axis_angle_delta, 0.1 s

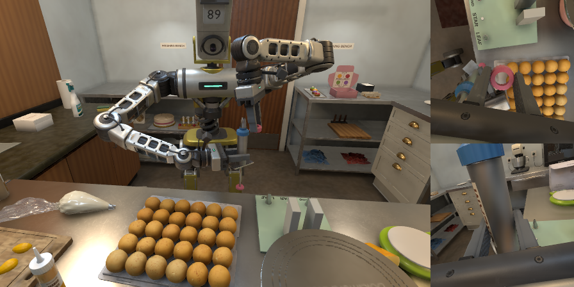R 369 91 189, -9 100 0, 100 9 0, 33. L 444 103 323, 11 18 -98, 87 -50 0, 33. Base. Camera 1041 -57 560, -90 6 -44, 7 100 0

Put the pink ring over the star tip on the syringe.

right position: 0.0 0.0 0.0; gripper: 0.0
left position: -3.0 -0.9 2.8; rotation: 0.14 0.97 0.22 0.3; gripper: 0.0
base: 0.0 0.0 0.0
